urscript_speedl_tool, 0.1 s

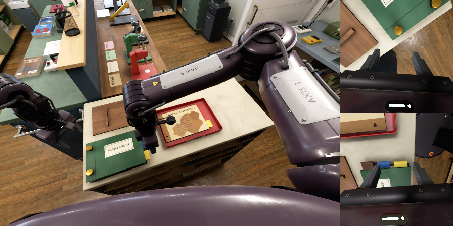R -77 543 227, 0 100 0, 33 0 -94, 70. L -404 538 246, 0 100 0, -38 0 -93, 70. Base. Head -6 55. Camera 662, 0 82 57, 100 0 0

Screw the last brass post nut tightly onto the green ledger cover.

halt
